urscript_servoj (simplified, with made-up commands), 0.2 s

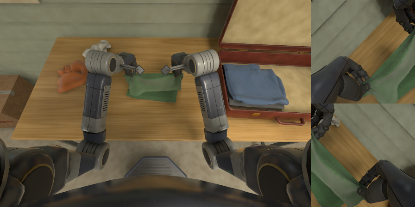R joints -1 21 -15 106 4 -84 3, 511 -88 981, 8 2 -100, 96 26 8, 3, tips 14 37 124, 18 55 126, 4 57 125, -13 50 122, -28 51 110. L joints -2 20 -10 107 5 -84 -1, 512 107 981, 8 -2 -100, -96 25 -8, 3, tips 18 -38 123, 25 -56 126, 4 -55 124, -13 -49 122, -27 -51 109. Torso joints 655. Base. Head 0 63. Camera 97 0 1496, 45 0 -89, 0 -100 0
right: servoj([-0.0230, 0.3583, -0.2571, 1.8468, 0.0648, -1.4606, 0.0553])
right: rq_move(246)
right: set_thumb([0.014, 0.037, 0.124])
right: set_index([0.018, 0.055, 0.126])
right: set_middle([0.004, 0.057, 0.125])
right: set_ring([-0.013, 0.050, 0.122])
right: set_little([-0.028, 0.051, 0.110])
left: servoj([-0.0367, 0.3442, -0.1672, 1.8594, 0.0842, -1.4686, -0.0165])
left: rq_move(248)
left: set_thumb([0.018, -0.038, 0.123])
left: set_index([0.025, -0.056, 0.126])
left: set_middle([0.004, -0.055, 0.124])
left: set_ring([-0.013, -0.049, 0.122])
left: set_little([-0.027, -0.051, 0.109])
set_torso([0.655])
set_base([0.000, 0.000, 0.0000])
set_head([0.0003, 1.0986])

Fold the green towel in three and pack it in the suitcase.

right: servoj([-0.0263, 0.3815, -0.2552, 1.8568, 0.0677, -1.4938, 0.0602])
right: rq_move(255)
right: set_thumb([0.018, 0.067, 0.110])
right: set_index([0.020, 0.035, 0.118])
right: set_middle([0.004, 0.049, 0.121])
right: set_ring([-0.013, 0.049, 0.121])
left: servoj([-0.0386, 0.3717, -0.1652, 1.8718, 0.0880, -1.5081, -0.0130])
left: rq_move(255)
left: set_thumb([0.019, -0.063, 0.112])
left: set_index([0.020, -0.038, 0.118])
left: set_middle([0.004, -0.049, 0.121])
left: set_little([-0.028, -0.051, 0.109])
set_base([0.000, 0.000, 0.0001])
